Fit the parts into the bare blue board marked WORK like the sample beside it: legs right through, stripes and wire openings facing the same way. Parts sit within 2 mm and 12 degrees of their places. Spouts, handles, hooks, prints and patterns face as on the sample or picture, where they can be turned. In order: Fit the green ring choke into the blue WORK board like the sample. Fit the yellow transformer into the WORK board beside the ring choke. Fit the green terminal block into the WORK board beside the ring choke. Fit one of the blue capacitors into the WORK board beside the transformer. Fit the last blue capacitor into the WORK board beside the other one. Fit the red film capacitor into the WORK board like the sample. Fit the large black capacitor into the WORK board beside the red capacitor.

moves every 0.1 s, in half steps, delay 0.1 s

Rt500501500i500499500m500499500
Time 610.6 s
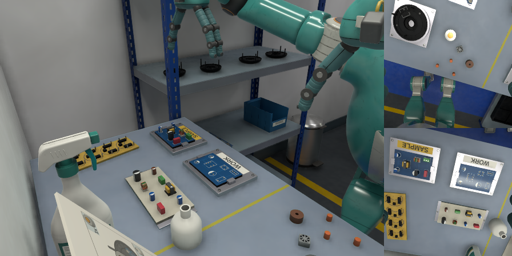C527 R501535427500600501573501432126t500425646i512574647m488574647e534512484 L556543338500600500427500568126t500575645i512426647m488426647e618499298

R498504496500498500500t500509500i500491500m500491500
R494510491500496500500t500512500i500488500m500488500
R490518486500492500500t500511500i500489500m500489500e489508491
R486526481500488500500t500508499i500490499m500490499e486512489
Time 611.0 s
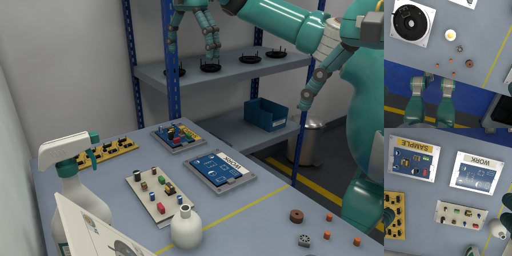C527 R500537426500600501575501433112t500435646i512564647m488564647e533512483 L556543338500600500427500568126t500575645i512426647m488426647e618499298

R482532477500486500500t500507500i500489500m500489500e484514488
R479538473500484500500t500506500i500489500m500489500e482514484
R477544469500480500500t500506500i500488500m500488500e481514481
R475546465500480500500t500507500i500489500m500489500e481512478
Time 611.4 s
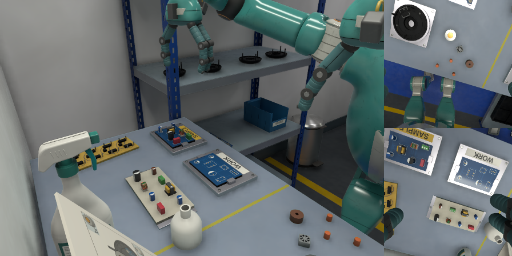C527 R496545421500600501582500443091t500443646i512551647m488551647e530515480 L556543338500600500427500568126t500575645i512426647m488426647e618499298

R473546464499480502500t500508500i500489500m500489500e481510478
R472546466499480502500t500508500i500488500m500488500
R474548467500480500500t500509500i500488500m500488500
R477550466500480500500t500509500i500488500m500488500
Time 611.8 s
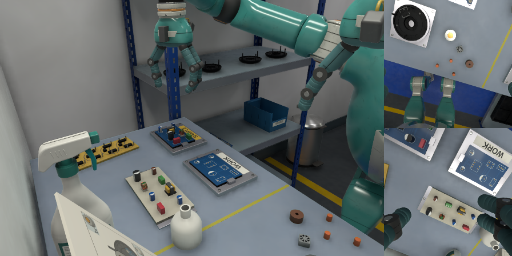C527 R490555413500600501590500456069t500452646i512538647m488538647e526517475 L556543338500600500427500568126t500575645i512426647m488426647e618499298

R475548465499480502500t500509500i500488500m500488500
R474548467499478502500t500510500i500488500m500488500
R474548467500480500500t500512500i500489500m500489500
R475546465500480500500t500512500i500494500m500494500
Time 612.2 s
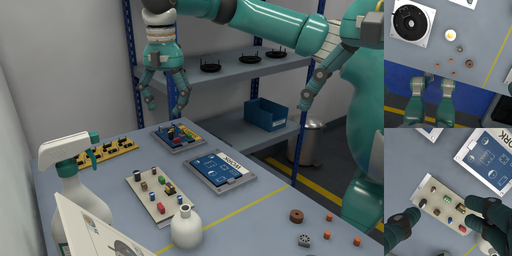C527 R484566405500600501596500471044t500463646i512524647m488524647e522516469 L556543338500600500427500568126t500575645i512426647m488426647e618499298

R475548465499480502500t500513500i500496500m500496500
R474548467499480502500
R475548468499480502500t500503499i500495499m500495499
R475548468499480502500t500504500i500499500m500499500e488496459
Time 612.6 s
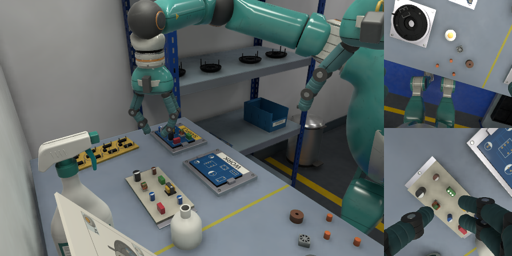C527 R478577397500600501599500486025t500477646i512519647m488519647e519516461 L556543338500600500427500568126t500575645i512426647m488426647e618499298

R475548468500482500500t500504499i500498499m500498499e488496455
R475546468499482502500t500506499i500498499m500498499e488498455
R479546473499484502500t500501500i500500499m500500499
R482540479500486500500t500501500i500502500m500502500
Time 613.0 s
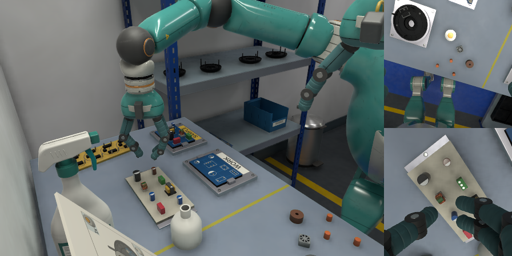C527 R473587390500600500600500501018t500481645i512516646m488516646e516516451 L556543338500600500427500568126t500575645i512426647m488426647e618499298

R486536484500490500500i500502501m500502501e494502468
R490532486499492502500e497498475
R494524491
R498518496500498500500
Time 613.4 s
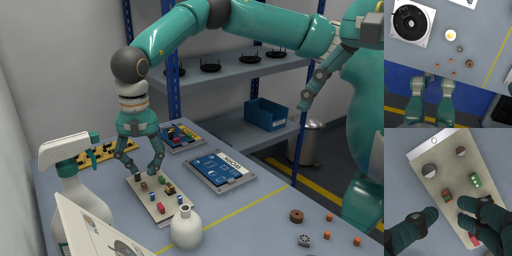C527 R470595387500600500600500508020t500481645i512518647m488518647e514516444 L556543338500600500427500568126t500575645i512426647m488426647e618499298

R500514500
hold
hold
hold
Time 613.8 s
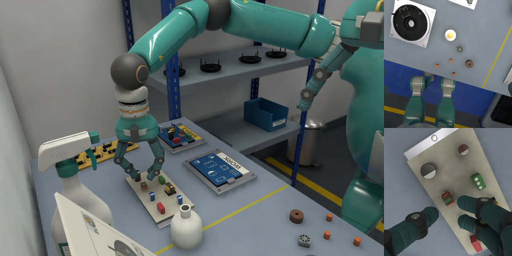C527 R470598387500600500600500509020t500481645i512518647m488518647e514517442 L556543338500600500427500568126t500575645i512426647m488426647e618499298

R499500497
R499504494
R499510494
R499514497
R500518500
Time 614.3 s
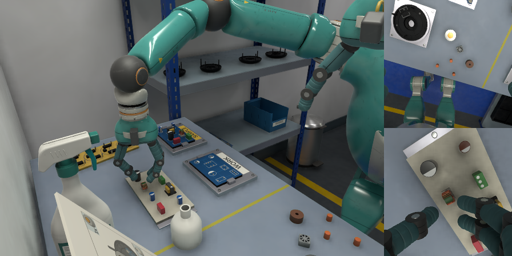C527 R470599386500600500600500509020t500481645i512518647m488518647e514517441 L556543338500600500427500568126t500575645i512426647m488426647e618499298

R500524500
R500524500
R500522500t500499500
R500516500t500503499i500497499m500497499
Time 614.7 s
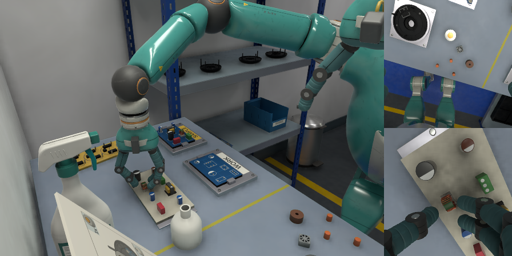C527 R470604386500600500600500509020t500481645i512518647m488518647e513519440 L556543338500600500427500568126t500575645i512426647m488426647e618499298

R500510500t500502500i500498500m500498500
R500504500i500498499m500498499
Rt500503499i500497499m500497499
Rt500501500i500499500m500499500
Rt500502500i500498500m500498500
R500500500t500503501i500497501m500497501
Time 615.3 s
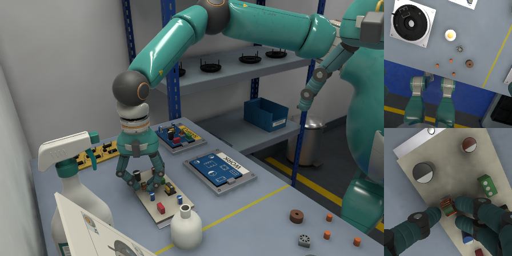C527 R470606386500600500600500509013t500484645i512515646m488515646e513519439 L556543338500600500427500568126t500575645i512426647m488426647e618499298

Ri500496501m500496501
Rt500504500i500496500m500496500
Rt500504500i500495500m500495500
Rt500502500i500499500m500495500
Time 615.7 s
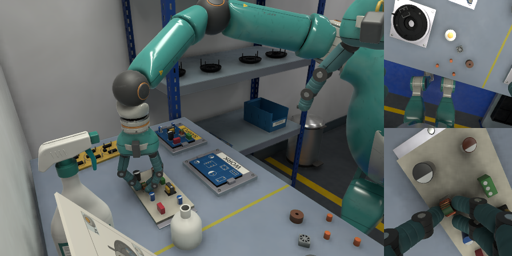C527 R470606386500600500600500509006t500488645i512512647m488510647e513519439 L556543338500600500427500568126t500575645i512426647m488426647e618499298

Rt500499500m500495500
Rt500501500i500498499m500499500
Rt500505498i500495498m500498499
hold
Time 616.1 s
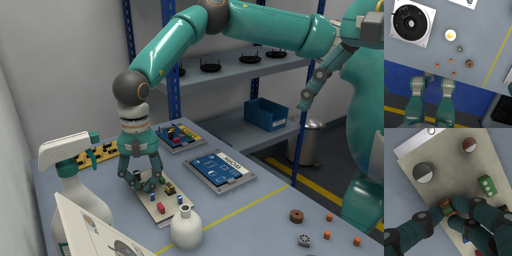C527 R470606386500600500600500509005t500488646i512512647m488507647e513519439 L556543338500600500427500568126t500575645i512426647m488426647e618499298

R500496500t500505498i500494498
R500490500m500499499
R500486500
R500482500
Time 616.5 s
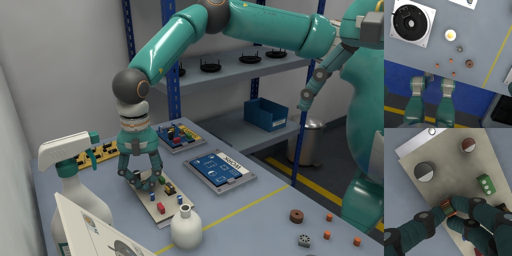C527 R470604386500600500600500509002t500489645i512511647m488505646e513519440 L556543338500600500427500568126t500575645i512426647m488426647e618499298

R500480500
R500482500
R500490500
R500496500
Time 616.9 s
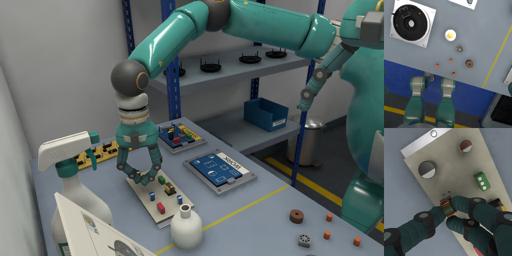C527 R470600386500600500600500509002t500489645i512511647m488505645e514518441 L556543338500600500427500568126t500575645i512426647m488426647e618499298

hold
hold
R514496504500502500500
R531490510
R552490519
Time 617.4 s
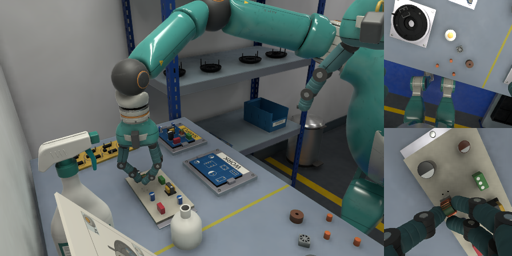C527 R472600386500600500600500508002t500489645i512511647m488505645e514517444 L556543338500600500427500568126t500575645i512426647m488426647e618499298

R567496526500502500500
R581498530
R588498532501502498500
R590498534501502498500
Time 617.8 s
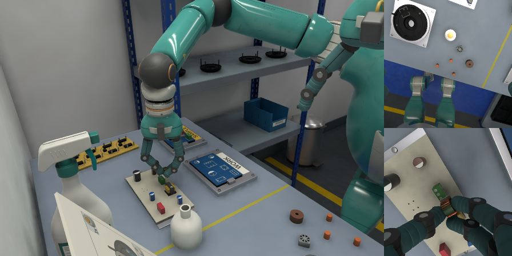C527 R485598391499600500600501507002t500489645i512511647m488505645e517516454 L556543338500600500427500568126t500575645i512426647m488426647e618499298

R588500532
R589502531501502498500
R585504530
R575504527499502497500
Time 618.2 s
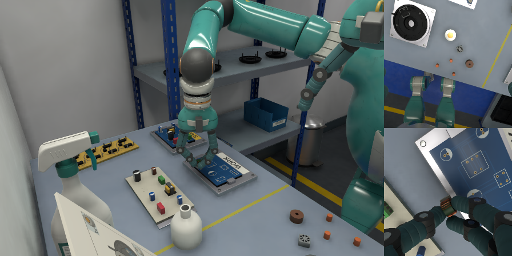C527 R505598398499600501600501505002t500489645i512511647m488505645e521519468 L556543338500600500427500568126t500575645i512426647m488426647e618499298

R562506523
R542510515
R525514509
R511510505
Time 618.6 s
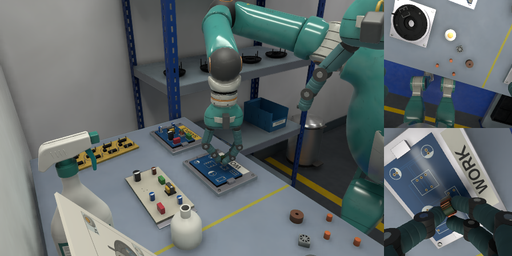C527 R518600403499600500600501505002t500489645i512511647m488505645e524522475 L556543338500600500427500568126t500575645i512426647m488426647e618499298

hold
hold
hold
R498500499
R496502500
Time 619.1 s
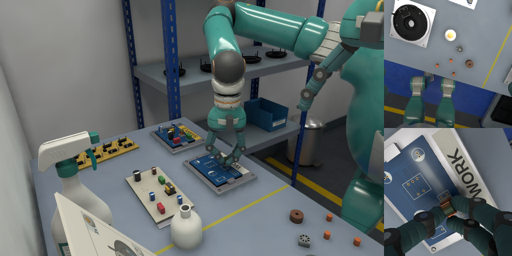C527 R520601404499600500600501505002t500489645i512511647m488505645e524522475 L556543338500600500427500568126t500575645i512426647m488426647e618499298

R497506501
R497508501
R500506500
R500506500
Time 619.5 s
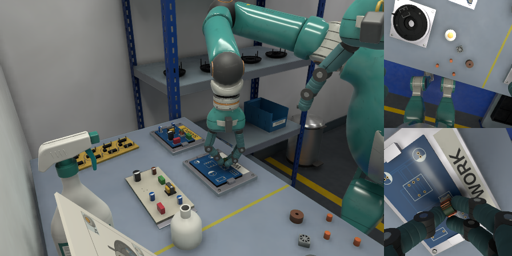C527 R519602404500600501600500505002t500489645i512511647m488505645e524522474 L556543338500600500427500568126t500575645i512426647m488426647e618499298

R500506500
R500506500
R500504500
hold
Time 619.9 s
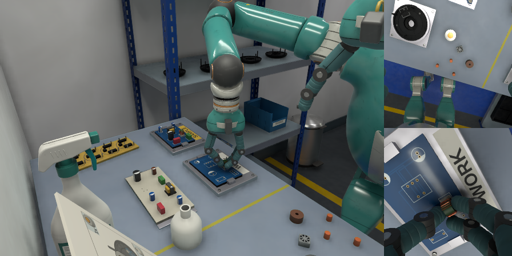C527 R519603404500600500600500505002t500489645i512511647m488505645e524522474 L556543338500600500427500568126t500575645i512426647m488426647e618499298

hold
R500502500
Rt500502499i500495498
R500502500t500501500i500498500
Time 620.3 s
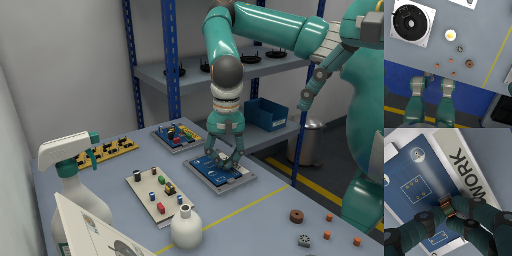C527 R519604404500600501600500505002t500489645i512511647m488505645e523522474 L556543338500600500427500568126t500575645i512426647m488426647e618499298

Rt500499500i500501500m500501500
Rt500498500i500502500m500503500
Rt500497500i500504500m500504500
Rt500496500i500505500m500505500
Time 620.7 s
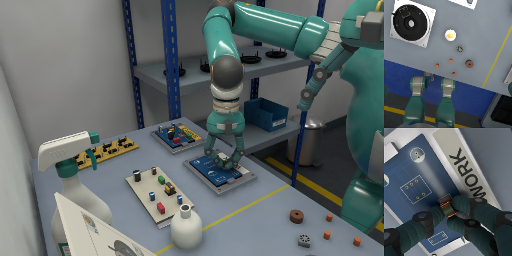C527 R519604404500600501600500505006t500487645i512513647m488507645e523522474 L556543338500600500427500568126t500575645i512426647m488426647e618499298

Rt500495500m500508501
Ri500502499m500507501
Rm500506501
hold
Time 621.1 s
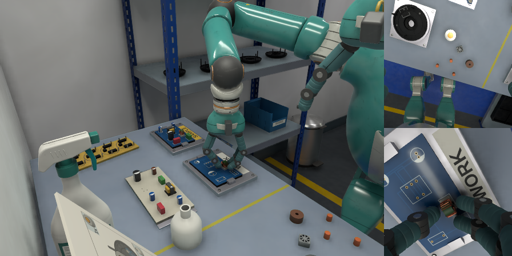C527 R519604404500600501600500505016t500483645i512517647m488514646e523522474 L556543338500600500427500568126t500575645i512426647m488426647e618499298

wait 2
R500498500
R498482499
R495464497t500495500i500505500m500505500
R479448489500492500500t500494500i500506500m500506500
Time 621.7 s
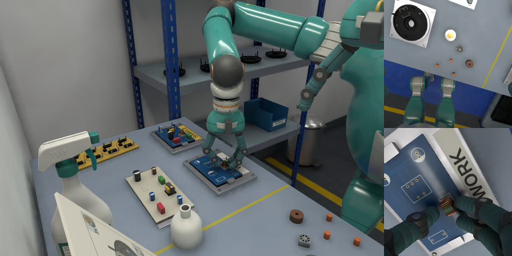C527 R519602404499600500600500505017t500482645i512517646m488516646e524522474 L556543338500600500427500568126t500575645i512426647m488426647e618499298

R458444476500482500500
R436468462502472501500
R420496451502464501500
R413514447500462500500
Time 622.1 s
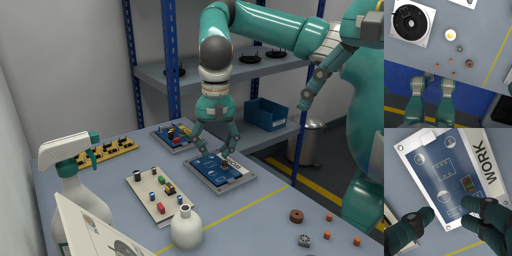C527 R510593399499600501599500517028t500477645i512522646m488522646e522520470 L556543338500600500427500568126t500575645i512426647m488426647e618499298

R413524450499464502500e476484426
R424526456499468502500e480492431
R440526464499472502500
R457522475499480502500
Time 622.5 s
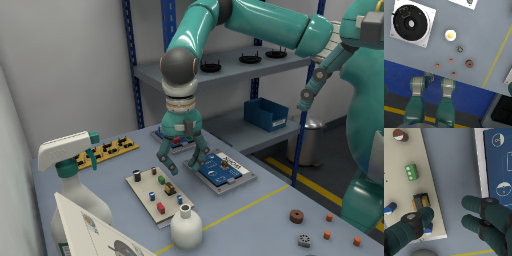C527 R492597388500600501590500543029t500476645i512523646m488522646e517515454 L556543338500600500427500568126t500575645i512426647m488426647e618499298

R474522486499488502500
R488512492
R497504498
hold
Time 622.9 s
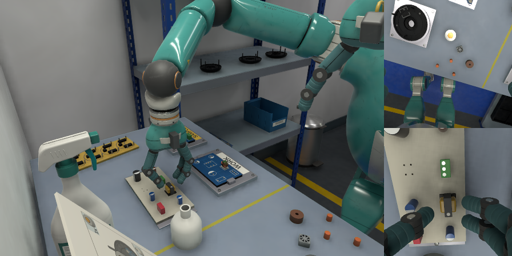C527 R485601384499600500585501552029t500476645i512523646m488522646e515515447 L556543338500600500427500568126t500575645i512426647m488426647e618499298

hold
R500506500
R499514502
R501516503501498498500
R502516501
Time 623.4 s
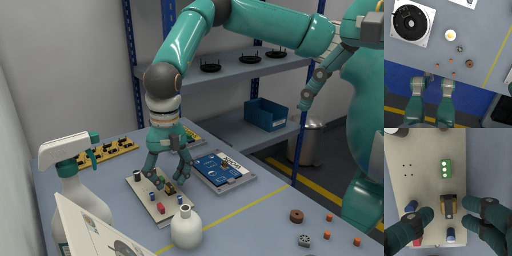C527 R485602384499600500585501552029t500476645i512523646m488522646e515515446 L556543338500600500427500568126t500575645i512426647m488426647e618499298

R500514500t500503499i500498499m500498499
R500510500t500502500i500498500m500499500
Rt500503500m500498500
Rt500503499i500498500m500498500
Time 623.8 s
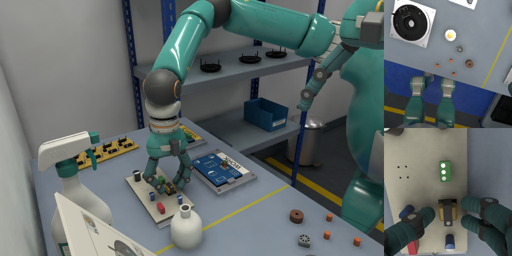C527 R485605384500600500585500553026t500478645i512521646m488521646e515516445 L556543338500600500427500568126t500575645i512426647m488426647e618499298

Rt500502500i500498500m500498500
Rt500504500i500496500m500496500
Rt500503501
Rt500503501i500496501m500496501
Rt500499500i500496500m500496500
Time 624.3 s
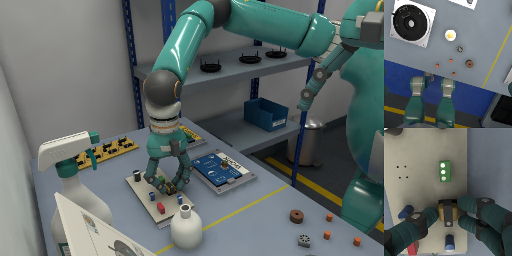C527 R486605384500600500585500553019t500482645i512518646m488518646e515516445 L556543338500600500427500568126t500575645i512426647m488426647e618499298

Ri500495500m500501500
Rt500504499i500499499m500499499
Rt500508498i500499499m500497499
Rt500507498m500497499
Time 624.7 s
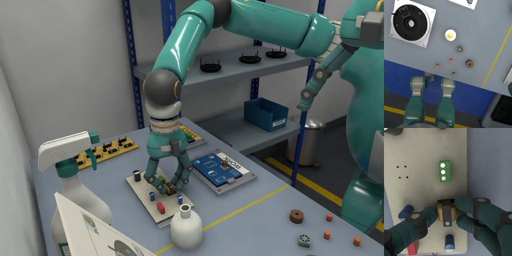C527 R485605384500600500585500553017t500482645i512516647m488516646e515516445 L556543338500600500427500568126t500575645i512426647m488426647e618499298

R500496500t500504499
R500492500t500503499i500497499
R500486500
R500482500
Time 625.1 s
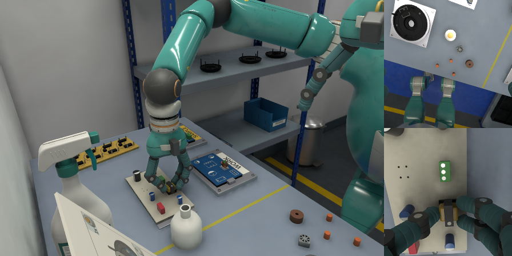C527 R485605384500600500585500553016t500484645i512517647m488517646e515516445 L556543338500600500427500568126t500575645i512426647m488426647e618499298

R500480500
R500482500
R501488498
hold
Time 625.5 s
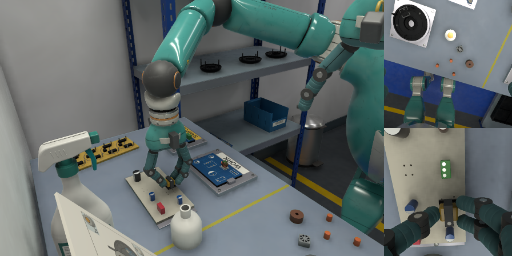C527 R485601384500600500585500553016t500483645i512517647m488517646e515515447 L556543338500600500427500568126t500575645i512426647m488426647e618499298

R500500500
hold
R501500503m500496499
R507496507502488501500
R515490514500474500500
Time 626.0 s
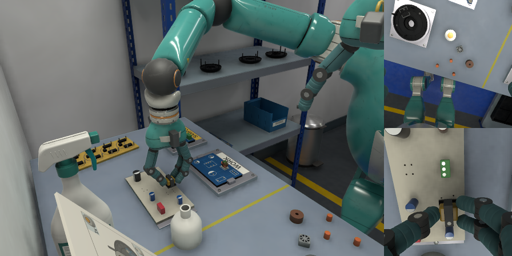C527 R486600384500600501584500554016t500483645i512517647m488517646e515515447 L556543338500600500427500568126t500575645i512426647m488426647e618499298

R524490525500454500500t500504499i500496499
R534494536500438500500
R541498540500430500500
R543498541501426498500
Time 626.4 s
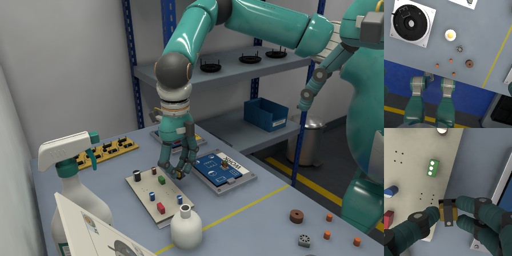C527 R492598391499600500558500582016t500483646i512516647m488516646e517515454 L556543338500600500427500568126t500575645i512426647m488426647e618499298

R543500541501426498500
R541500543501424498500
R541500543500424500500
R543502541500426500500
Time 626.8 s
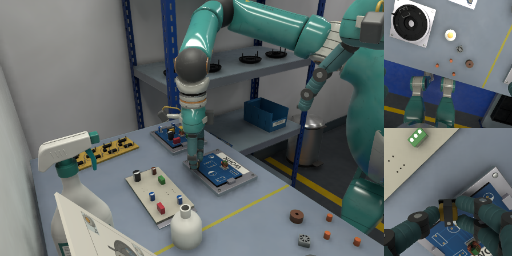C527 R501598400499600501504499600016t500483646i512516647m488516646e521518467 L556543338500600500427500568126t500575645i512426647m488426647e618499298

R539504539501430498500e521514544
R534506536501436498500
R524512525501454498500
R515514514500472500500
